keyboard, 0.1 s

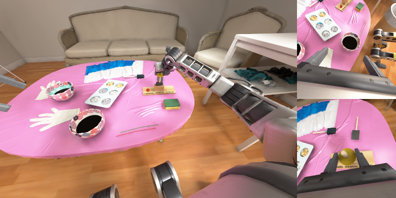R 77 310 592, -17 72 67, 97 1 23, 51. L -432 203 242, 57 77 28, 44 0 -90, 110. Base. Head -20 42. Camera 911, 0 67 74, 100 0 0

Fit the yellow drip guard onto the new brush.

R> a1 f14 w1 x4
